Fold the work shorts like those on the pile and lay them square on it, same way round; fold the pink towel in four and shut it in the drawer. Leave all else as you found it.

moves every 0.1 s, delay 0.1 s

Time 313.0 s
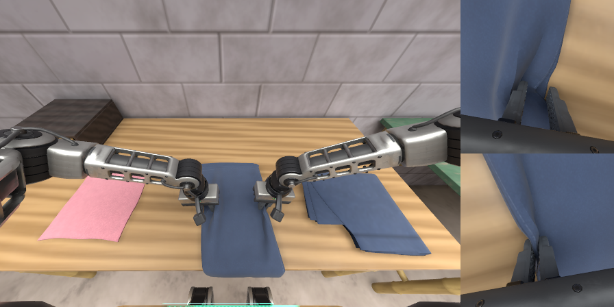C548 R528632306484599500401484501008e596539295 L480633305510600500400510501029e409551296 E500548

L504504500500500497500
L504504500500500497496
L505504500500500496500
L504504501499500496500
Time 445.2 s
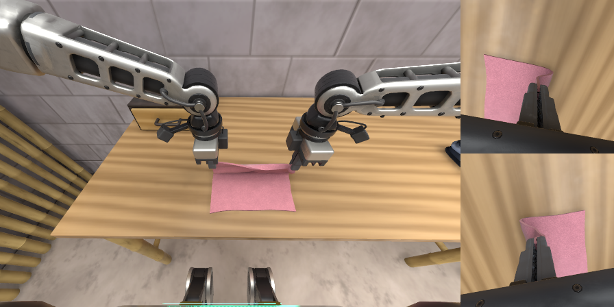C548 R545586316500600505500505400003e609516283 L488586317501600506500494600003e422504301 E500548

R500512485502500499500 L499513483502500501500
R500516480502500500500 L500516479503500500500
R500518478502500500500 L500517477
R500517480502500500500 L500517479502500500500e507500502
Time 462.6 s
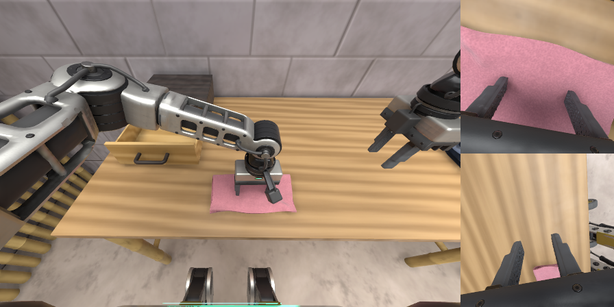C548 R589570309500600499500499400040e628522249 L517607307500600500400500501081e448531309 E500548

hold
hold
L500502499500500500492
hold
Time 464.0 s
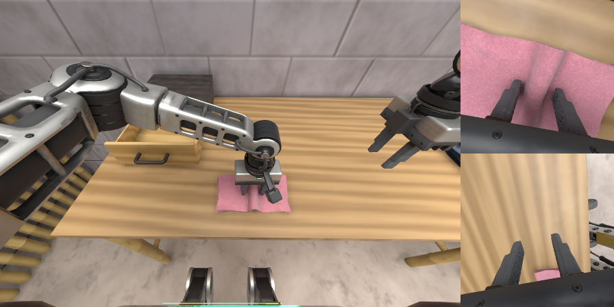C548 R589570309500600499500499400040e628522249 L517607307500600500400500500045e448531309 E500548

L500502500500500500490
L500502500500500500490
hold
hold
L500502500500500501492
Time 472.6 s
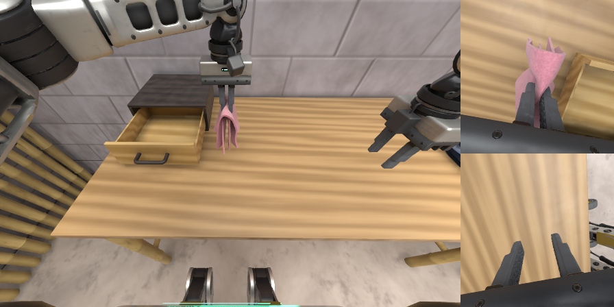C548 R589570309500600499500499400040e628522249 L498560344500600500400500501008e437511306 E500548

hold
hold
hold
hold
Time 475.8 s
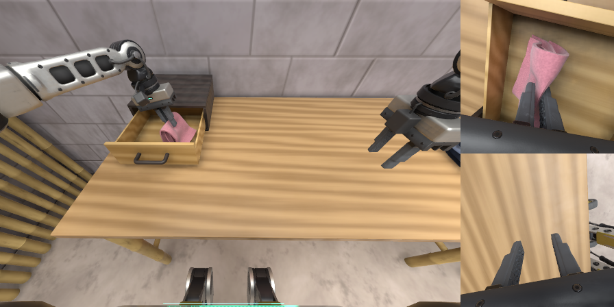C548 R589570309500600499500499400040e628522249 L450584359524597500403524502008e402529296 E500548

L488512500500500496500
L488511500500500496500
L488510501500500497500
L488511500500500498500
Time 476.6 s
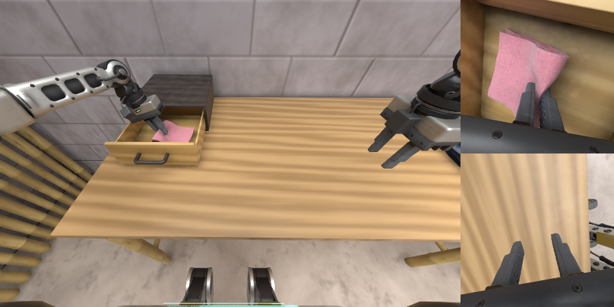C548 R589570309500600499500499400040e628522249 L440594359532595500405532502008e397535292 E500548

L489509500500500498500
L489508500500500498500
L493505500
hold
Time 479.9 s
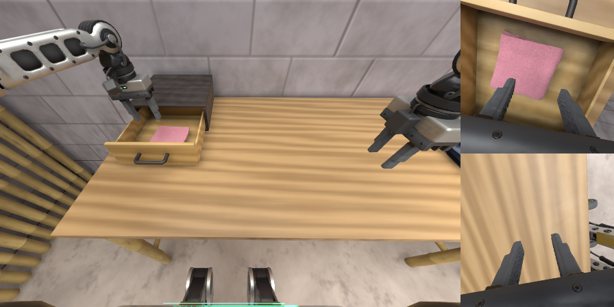C548 R589570309500600499500499400040e627522249 L433575357509600500400509502061e397523292 E500548

L500501500500500500500
hold
hold
L502498488504500501493
L504495475509500502486
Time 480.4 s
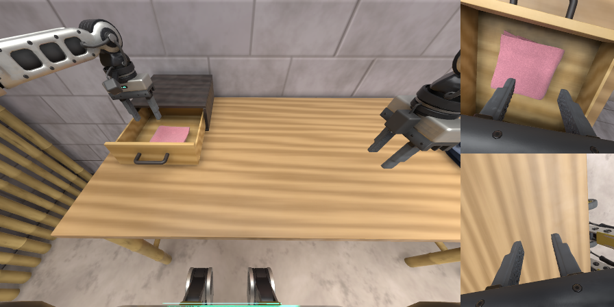C548 R589570309500600499500499400040e628522249 L434575357509600500400509502061e398523292 E500548

L504494469511499503500
L505496471511499503493
L505498473510500503500
L504498474510500503493
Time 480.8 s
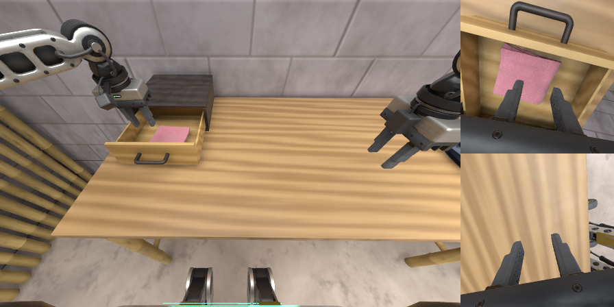C548 R589570309500600499500499400040e628522249 L435573346505599515400505502040e387522282 E500548

L504498477510500502500
L503500479510500502495
L503503480510500501500
L503507479510500501494
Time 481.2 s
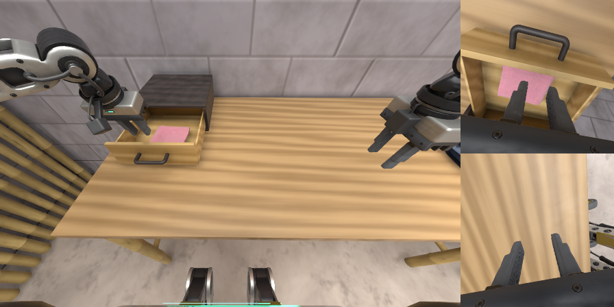C548 R589570309500600499500499400040e628522249 L437573336501595530400501502028e381523273 E500548

L503511480509500500500
L503514483509500500494
L502516488510500500500
L501516492510500500500
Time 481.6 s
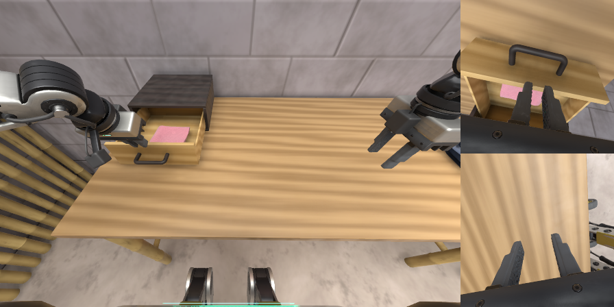C548 R589570309500600499500499400040e628522249 L438577328501590544400500502016e376526266 E500548

L501514497508500500500
L501513501506500500500
L501512505504500499500
L501511507504500499497e501501503
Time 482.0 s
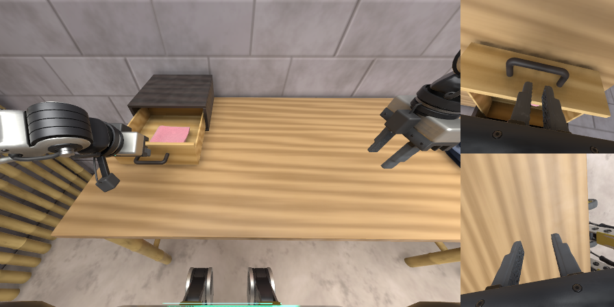C548 R589570309500600499500499400040e628522249 L439583326501584554400500502016e375529262 E500548

L501507505503500500500
hold
hold
hold
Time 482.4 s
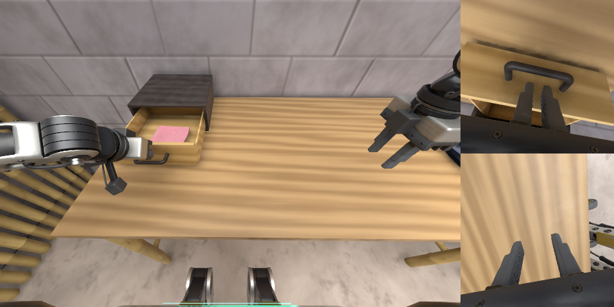C548 R589570309500600499500499400040e628522249 L439586328501582558400500502013e375530263 E500548

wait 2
L500501504
L500501508
L500501511
L500500512
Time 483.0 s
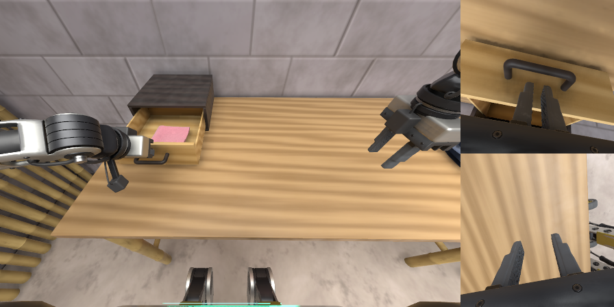C548 R589570309500600499500499400040e628522249 L439586330501582558400500502013e376530264 E500548

L500500513
L500500515
L500500518
L500500520
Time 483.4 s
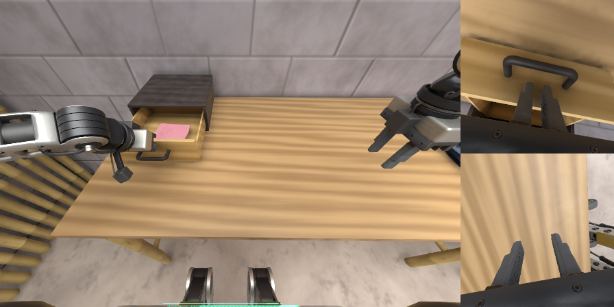C548 R589570309500600499500499400040e628522249 L439586336501582557400500502013e377530267 E500548

L500500522
L500500523
L500500525
L500500526
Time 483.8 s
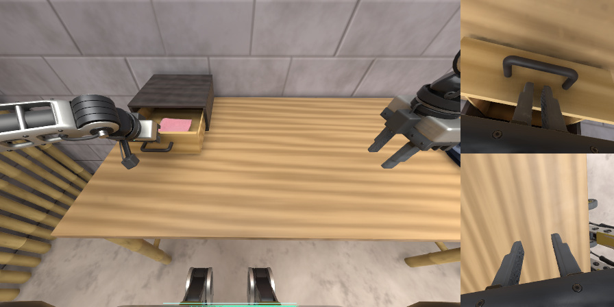C548 R589570309500600499500499400040e628522249 L439586345501582557400500502013e380530272 E500548

L500499526e509497515
L500499526e509497514
L500499525e510498514
L500500525e509500513
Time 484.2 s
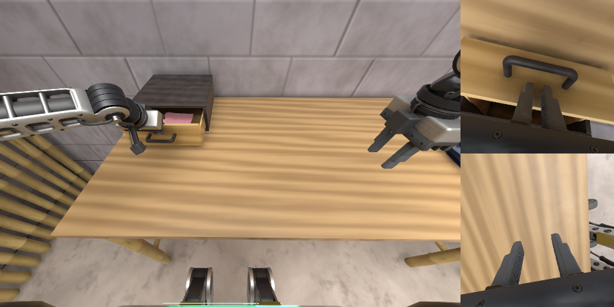C548 R589570309500600499500499400040e628522249 L439586356501582557400500502013e384529278 E500548

L500500524e510500513
L500500523e510500512
L500500521
L500500519
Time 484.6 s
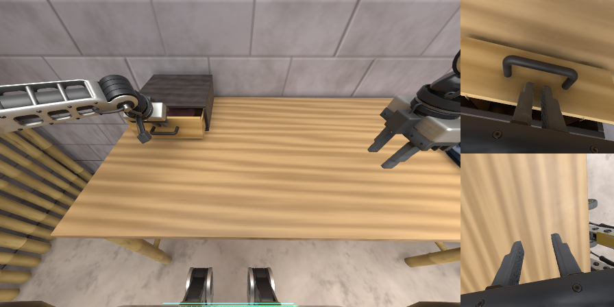C548 R589570309500600499500499400040e628522249 L440587366501582557400500502013e388529284 E500548

L500500517
L500500515
L500500513
L500500511
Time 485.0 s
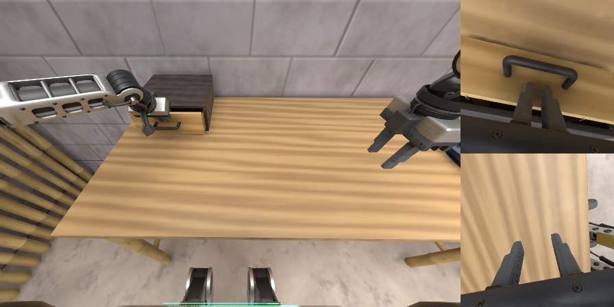C548 R589570309500600499500499400040e628522249 L440587373501582557400500502013e392530287 E500548

L500500509
L500500508
L500500507
L500500506
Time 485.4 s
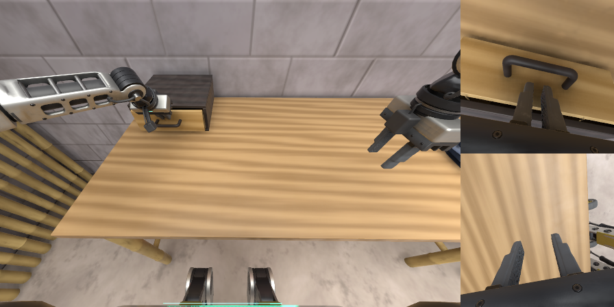C548 R589570309500600499500499400040e628522249 L440587377501582557400500502013e394530289 E500548

L500500504
L500500503
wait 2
L500500503
L500500504
hold
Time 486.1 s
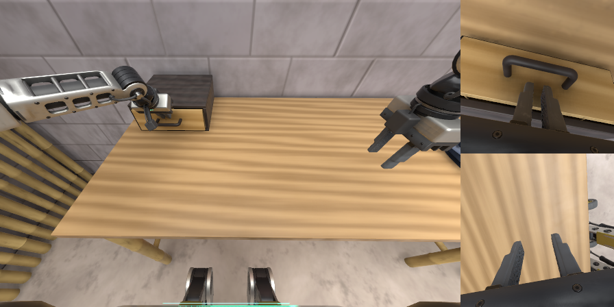C548 R589570309500600499500499400040e628522249 L440587378501582557400500502013e395530291 E500548

hold
L500494497501500500505
L500488490501500500509
L500485483
L500485481499500500515
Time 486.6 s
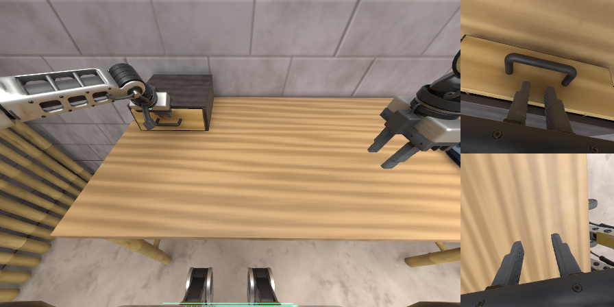C548 R589570309500600499500499400040e628522249 L440584376501582558400500502022e393529289 E500548

L500485480497500500500
L500486478495500500515
L500486476494500500500e493487491
L500486475494500500515e493488491
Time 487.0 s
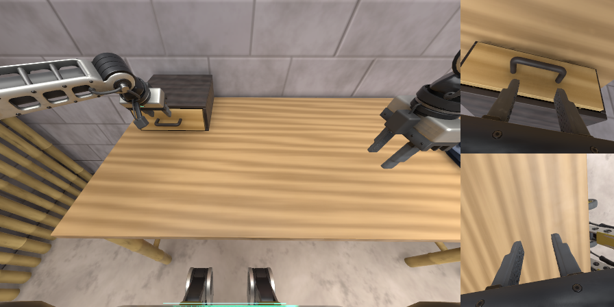C548 R589570309500600499500499400040e628522249 L440578367501584555400500502052e389526285 E500548

L500485474494500500500
L500485474494500500514
L500485473494500500500
L500485471493500500515
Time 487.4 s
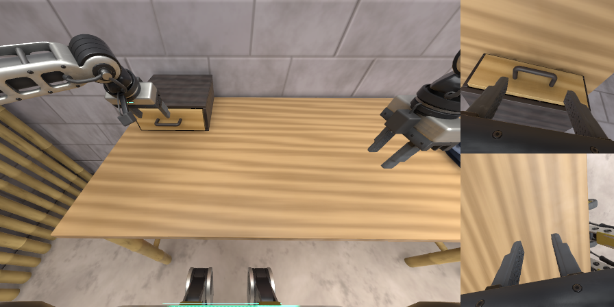C548 R589570309500600499500499400040e628522249 L440571356501588548400500502081e386522281 E500548

L500484470493500500500
L500484469494500500515
L501484468494500500500
L500485469494500500500
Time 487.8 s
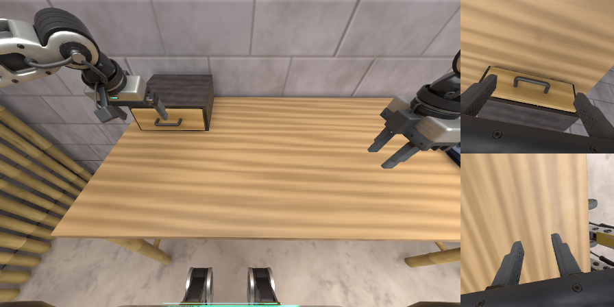C548 R589570309500600499500499400040e628522249 L439564343501592539400500502110e383520276 E500548

L500490480
hold
hold
hold
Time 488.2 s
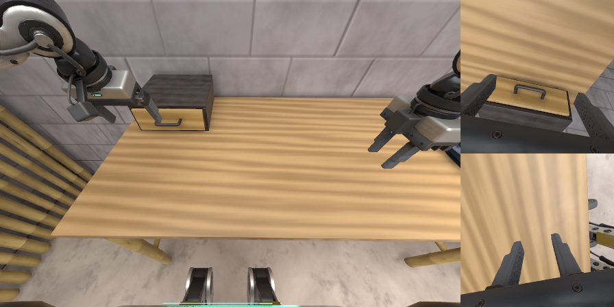C548 R589570309500600499500499400040e628522249 L439560335501594535400500502110e381518273 E500548

hold
hold
E492497
E470490
E438478
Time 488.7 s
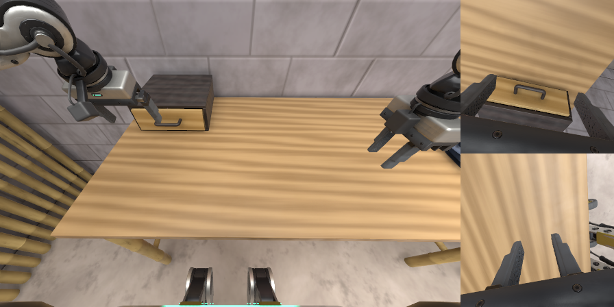C548 R589570310500600499501499400040e628522250 L439560335501594535400500501110e381518273 E500548

E404467
E377457
E361452
E360452
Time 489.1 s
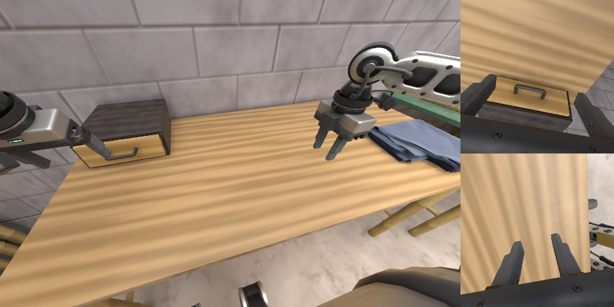C541 R558572333500600499534499406040e614524290 L408562307489594533405500468110e374521230 E480541

E373456
E400465
E436478
hold
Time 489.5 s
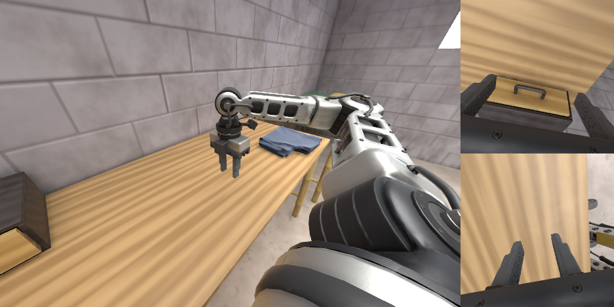C530 R494576347501600500578499438040e565528339 L381567246474594522436500423110e393525162 E448530

hold
hold
hold
hold
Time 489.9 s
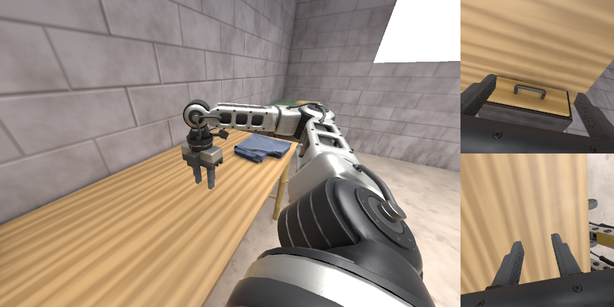C528 R481577345501600500585499447040e552529346 L380567232471594519445500416110e401525150 E442528

hold
hold
hold
hold
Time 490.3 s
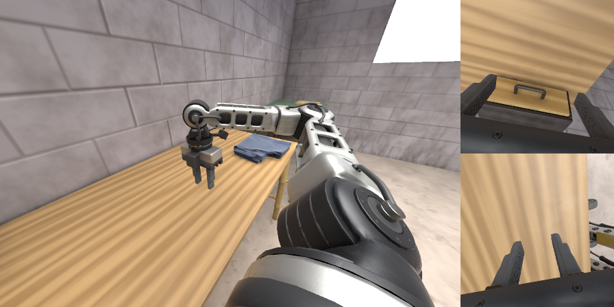C528 R481577345501600500585499447040e552529346 L380567232471594519445500416110e401525150 E442528

hold
hold
hold
hold
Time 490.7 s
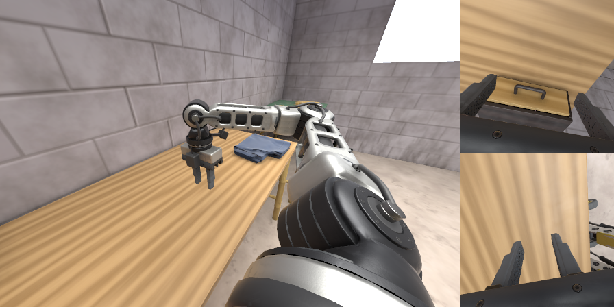C528 R481577345501600500585499447040e552529346 L380567232471594519445500416110e401525150 E442528

done
